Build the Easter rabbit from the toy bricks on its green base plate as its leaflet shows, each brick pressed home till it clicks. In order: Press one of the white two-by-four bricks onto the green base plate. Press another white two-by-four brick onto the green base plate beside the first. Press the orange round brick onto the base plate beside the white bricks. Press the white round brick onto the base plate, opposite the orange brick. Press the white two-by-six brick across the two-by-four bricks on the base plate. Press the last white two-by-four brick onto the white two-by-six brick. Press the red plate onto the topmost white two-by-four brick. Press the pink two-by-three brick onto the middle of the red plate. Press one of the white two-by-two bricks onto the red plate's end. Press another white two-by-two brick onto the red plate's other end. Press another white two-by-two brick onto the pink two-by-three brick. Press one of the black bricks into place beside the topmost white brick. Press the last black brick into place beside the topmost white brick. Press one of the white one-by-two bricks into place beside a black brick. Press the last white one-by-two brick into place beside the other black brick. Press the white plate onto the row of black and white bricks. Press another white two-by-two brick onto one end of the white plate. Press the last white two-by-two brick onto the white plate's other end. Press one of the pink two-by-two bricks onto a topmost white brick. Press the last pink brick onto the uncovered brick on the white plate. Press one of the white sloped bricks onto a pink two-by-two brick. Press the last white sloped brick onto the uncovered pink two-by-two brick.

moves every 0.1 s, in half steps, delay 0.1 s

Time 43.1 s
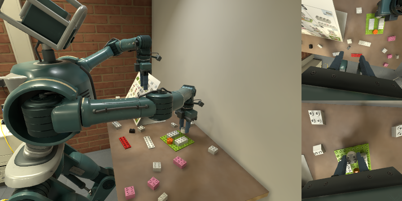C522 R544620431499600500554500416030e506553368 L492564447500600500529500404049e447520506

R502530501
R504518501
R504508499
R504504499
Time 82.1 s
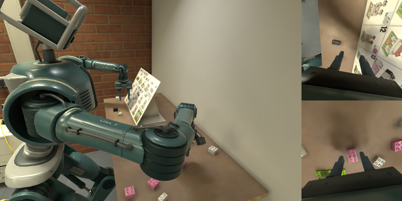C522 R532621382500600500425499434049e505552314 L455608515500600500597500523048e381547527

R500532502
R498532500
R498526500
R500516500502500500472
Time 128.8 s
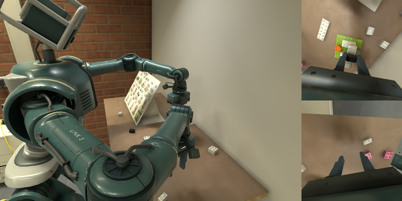C522 R521610356500600500416500446048e489547289 L534600433500600501584500554030e472538476

L500524500
L500520500
L501514498
L501510498
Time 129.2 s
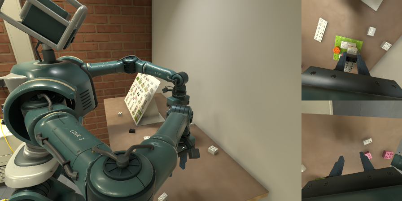C522 R521610356500600500416500446048e489547289 L534604433500600501584500554030e473539476

L502506500
hold
L498502500
L498504499
hold
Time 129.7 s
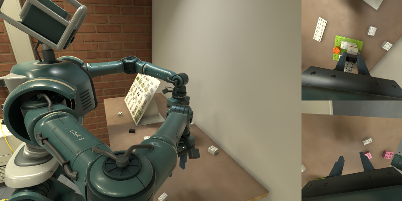C522 R521610356500600500416500446048e489547289 L534605433500600501584500554030e473540475

hold
L500504500
L500506500
L500510500
L500512500
L500512500
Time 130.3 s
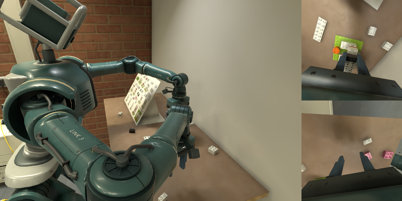C522 R521610356500600500416500446048e489547289 L534605433500600501584499554030e473540475

L500512500
L500510500
L500506500
L500502500
hold
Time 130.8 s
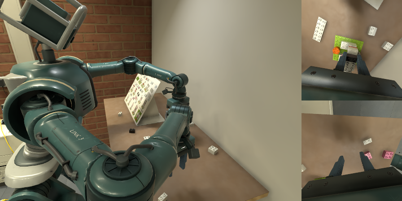C522 R521610356500600500416500446048e489547289 L534605433500600501584500554030e473541475

hold
L500502500500500500510
hold
hold
hold
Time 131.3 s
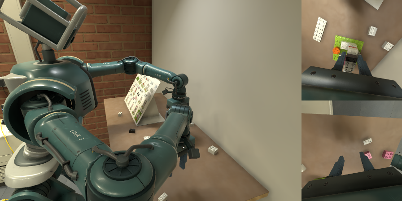C522 R521610356500600500416500446048e489547289 L534606433500600501584500554040e473541475

L500490500
L500474500
L488460503500504500500
L467456507500514500500
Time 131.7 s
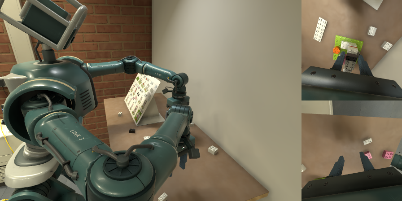C522 R521610356500600500416500446048e489547289 L534603433500600501584500554040e473539475

L439466512500522500508e473462554
L411488517500530502500e463472572
L394508521499532502500
L388520523499534502500
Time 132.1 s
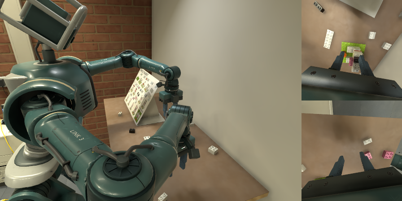C522 R521610356500600500416500446048e489547289 L519597435500600501592499538048e465533490

L390528522500534502500
L391536520500534502500
L394542521499534502500
L396546521498534500500
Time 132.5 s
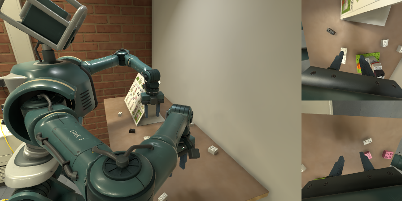C522 R521610356500600500416500446048e489547289 L499602439500600501598500518048e458534501

L407548518498532500500e463516540
L423548514499528502500
L443546511500522502500
L463542508500516502500
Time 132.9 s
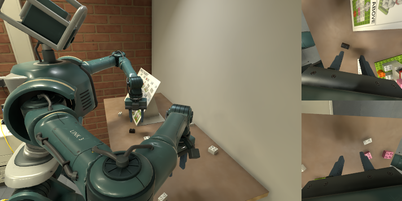C522 R521610356500600500416500446048e489547289 L478613443500600500600500492048e449539511

L480530503500510500500
L490520502
L496512501
L500506500
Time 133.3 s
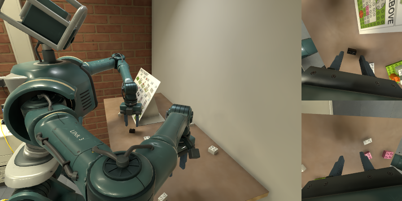C522 R521610356500600500416500446048e489547289 L474619444500600500599500486048e449541511

hold
hold
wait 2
L501514496
L500526494500502502500
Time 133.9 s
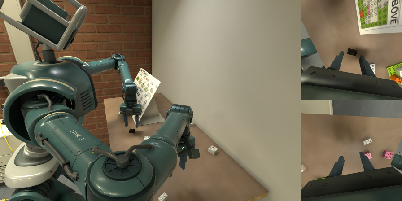C522 R521610356500600500416500446048e489547289 L474620444500600500599500486048e449542511

L499534496
L502534500
L500526500
L500514500
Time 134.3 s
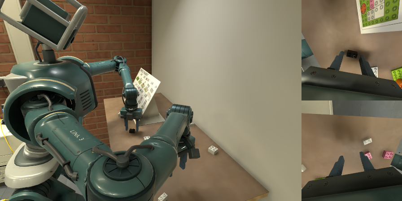C522 R521610356500600500416500446048e489547289 L474626443499600501599501486048e451545510

hold
L500502500
L500500500498500500472
hold
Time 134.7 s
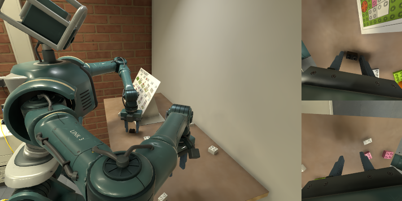C522 R521610356500600500416500446048e489547289 L474628443499600501599501485048e451546510

L500500500
hold
hold
hold
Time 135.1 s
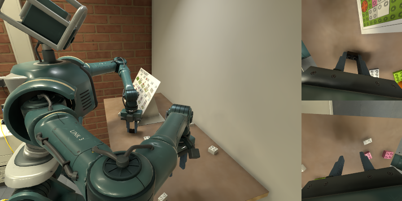C522 R521610356500600500416500446048e489547289 L475628443499600500599501485031e451546510

L500498500
L502484500500498500500
L506468499501494498500
L521454493502488500500
L540446486500484500500e514468484
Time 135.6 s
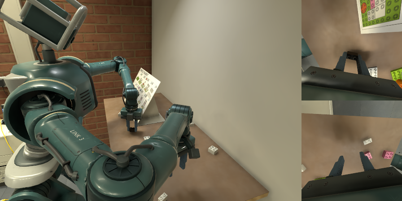C522 R521610356500600500416500446048e489547289 L475624443500600500599500488030e451544510

L564442477500478500500e526468473
L580440473500474500500e534472462
L589444469500472500500e538476455
L595450467500472500500e538476449
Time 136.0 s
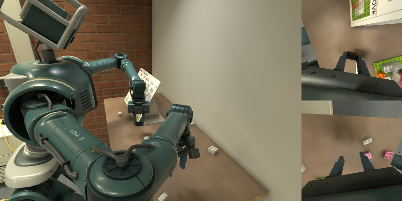C522 R521610356500600500416500446048e489547289 L487613439499600500600501503030e455539505

L595454467500472498500e539480443
L597456467500472498500e540488438
L597460467501472498500
L599464466502472500500
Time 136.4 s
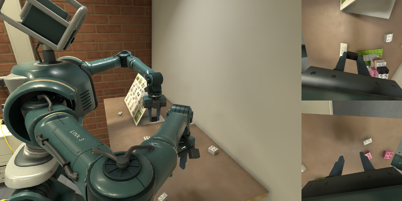C522 R521610356500600500416500446048e489547289 L507602432499600500597501524030e464535493

L601466466500474500500
L599472468500474498500
L590484471501476498500
L578494474501478498500
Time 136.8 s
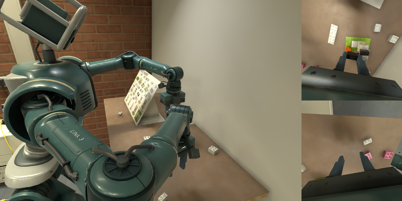C522 R521610356500600500416500446048e489547289 L530595424499600500589501545030e474535470

L557508481501484498500
L539516490500490498500
L522518496
L510514499
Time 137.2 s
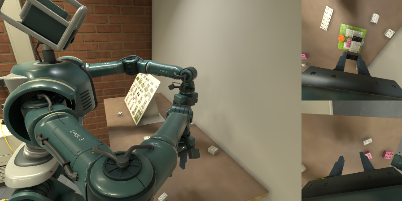C522 R521610356500600500416500446048e489547289 L541596421499600500584501554030e476539458

L504508499
L500504500
hold
L500502502
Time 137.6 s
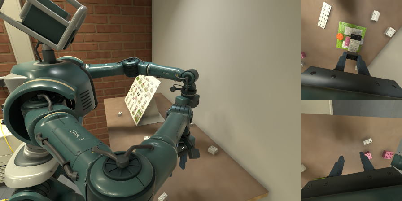C522 R521610356500600500416500446048e489547289 L542598420499600500584501553030e476540457

hold
hold
hold
L500508502502500500500
L501516504501500498500
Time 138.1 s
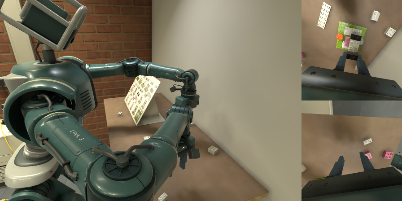C522 R521610356500600500416500446048e489547289 L542598421499600500584501554030e476540457

L501524504
L500528502
L498524500
L498516500
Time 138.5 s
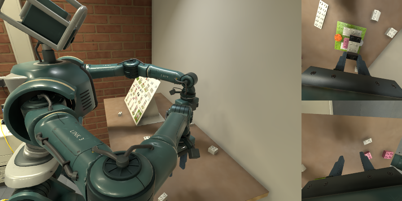C522 R521610356500600500416500446048e489547289 L542603421500600501584500554030e476542458

L499508502
L500504502
L500504502
L498506500
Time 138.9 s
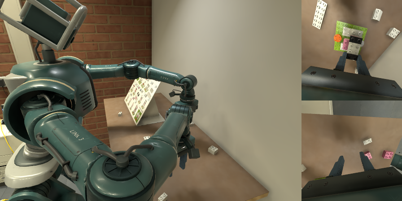C522 R521610356500600500416500446048e489547289 L542604421500600500585500553030e476543459

hold
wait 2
L500508500
L500510500
L500514500
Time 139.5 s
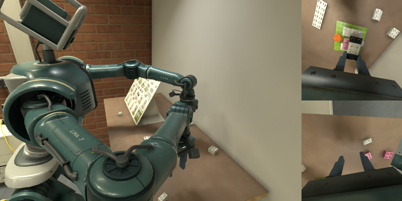C522 R521610356500600500416500446048e489547289 L542604421501600500584499554030e476543459

L500518500
L500520500
hold
hold
L498516500
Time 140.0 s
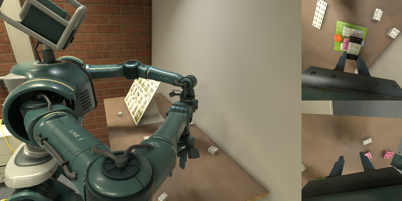C522 R520610356500600500416500446048e489547289 L542604421500600500584500554030e476543458

L500512500
hold
L500510500
hold
hold
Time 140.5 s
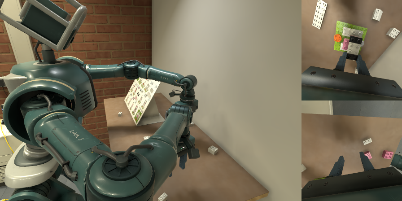C522 R521610356500600500416500446048e489547289 L542604421500600500584500554030e476543458

L500504500
L500498500
L500496500
L500494500
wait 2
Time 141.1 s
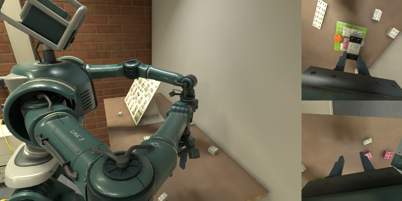C522 R521610356500600500416500446048e489547289 L542604421500600501585499553030e476543459

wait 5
L500500498
hold
L500502498
L498504500
L499506502500498502500
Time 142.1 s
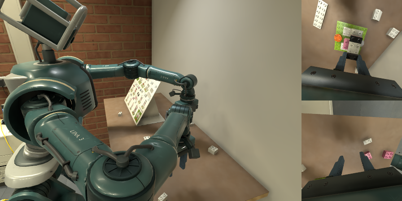C522 R521610356500600500416500446048e489547289 L542604421500600500584499554030e476542458

L501506504
L500504500
L498502499
L498502499
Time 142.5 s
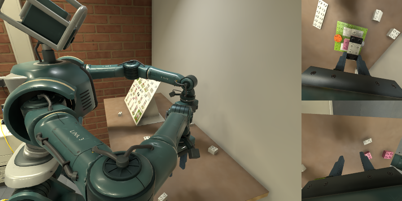C522 R521610356500600500416500446048e489547289 L541604421499600501584500554030e476543458

L498502499
L500502500
L502504501
L502506501
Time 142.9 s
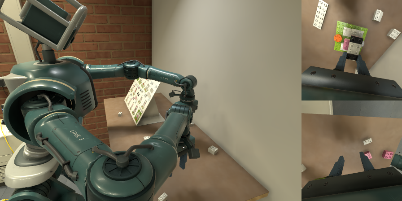C522 R521610356500600500416500446048e489547289 L541605421500600501584500554030e476543458

L500510500
L500512500
L500514500
hold
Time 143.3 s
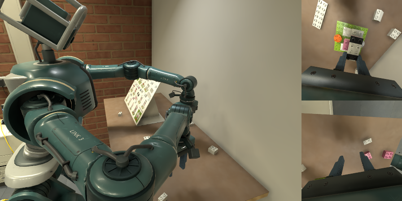C522 R521610356500600500416500446048e489547289 L541605421500600501584500554030e476544458

hold
L500506500
L500502500
L500500500
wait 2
L500500500500500500510
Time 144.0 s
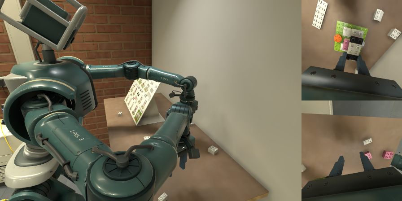C522 R521610356500600500416500446048e489547289 L541605421500600501584500554030e476543458

hold
hold
hold
L500492500
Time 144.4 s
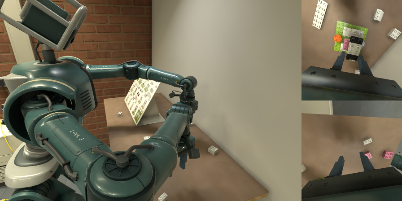C522 R521610356500600500416500446048e489547289 L541605421500600501584500554040e476543458

L500476500
L488462503500498500500
L466460511500492500500
L439466522500488500508
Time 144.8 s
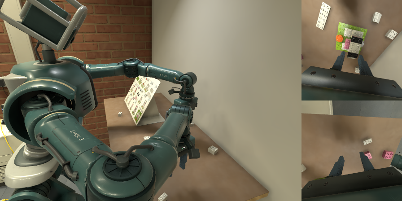C522 R521610356500600500416500446048e489547289 L540600422500600501583500555040e476541460

L413480533500484500500
L399492542500482500500
L395502548500480500500e454472603
L397506551500480502500
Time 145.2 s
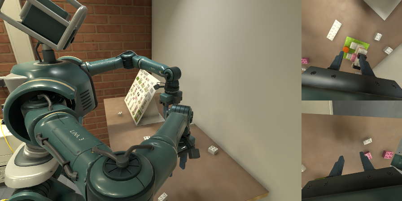C522 R521610356500600500416500446048e489547289 L522596429501600501576499565048e470534480

L400510554500480502500
L404514560500480502500
L406514561500480502500
L409516563499480502500
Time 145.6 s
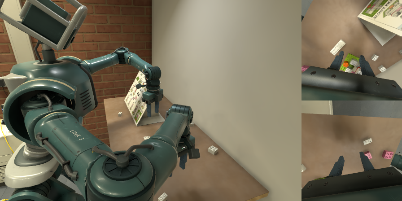C522 R521610356500600500416500446048e489547289 L499599442501600501565499576048e455530503

L412518566500482502500
L413520570500482502500
L416520573500480502500e411508564
L420520574500480502500e402508560
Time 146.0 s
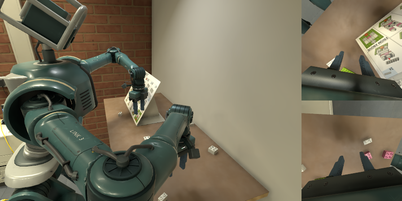C522 R521610356500600500416500446048e489547289 L482602455501600501555499583048e443532514

L422522576500482500500
L425524579500482500500
L428526582500480502500
L432528581500480502500
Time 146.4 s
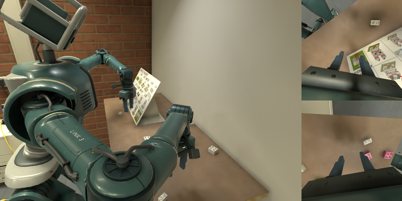C522 R521610356500600500416500446048e489547289 L466606471501600500543499590048e420536526

L435530585500482502500
L444532578500482500500
L454534570500484500500
L466532554500488500500
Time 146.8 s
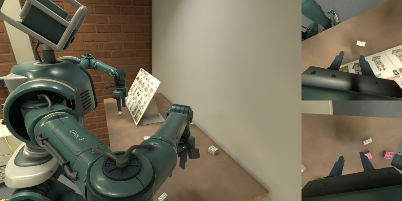C522 R521610356500600500416500446048e489547289 L452614490501600500529500596048e388546529

L479530538502492501500
L489524523502494501500
L497516513
L498510507
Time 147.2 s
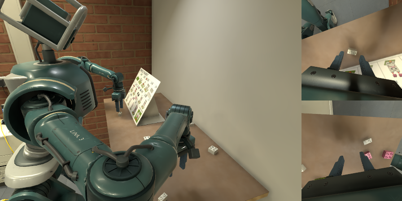C522 R521610356500600500416500446048e489547289 L449619496500600501525499597048e383548528

L499506502
hold
hold
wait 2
L498512499498502500500
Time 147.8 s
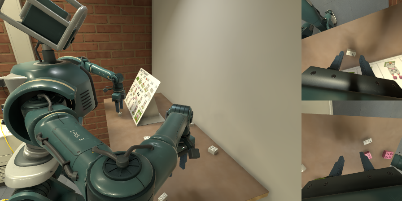C522 R521610356500600500416500446048e489547289 L449620496500600501525499597048e382548528

L496526499
L498532499
L500532498
L500524500
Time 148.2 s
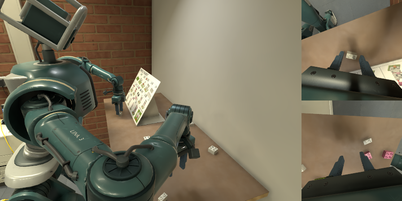C522 R521610356500600500416500446048e489547289 L448625496500600500526500597048e383548528

L499514502
hold
L500502500
L500500498500500500472
hold
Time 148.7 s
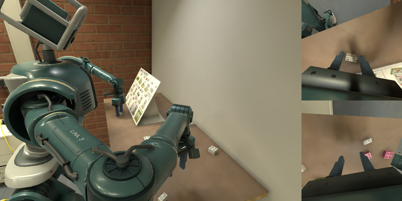C522 R521610356500600500416500446048e489547289 L448628496500600500525500597048e384549528

hold
hold
hold
hold
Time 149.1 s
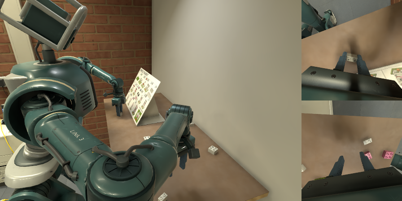C522 R521610356500600500416500446048e489547289 L448628496500600500525500597030e384549528

L500498500
L502484500500502500500
L503468497500504500500
L508452483500508500500
L516442467500512500500
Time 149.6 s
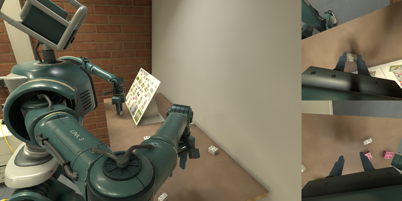C522 R521610356500600500416500446048e489547289 L449623496500600500527500596030e384548528

L532438448500518500500
L547440432500520500500
L557446423500520500500
L562454420500520500500e626458491
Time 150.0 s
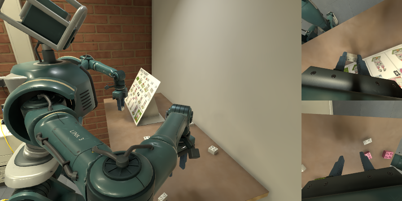C522 R521610356500600500416500446048e489547289 L455612486500600500538500593030e394545529

L569460422498520500500e623458481
L574464425498520500500e620462469
L578468426500520500500e614464461
L581470430500522498500
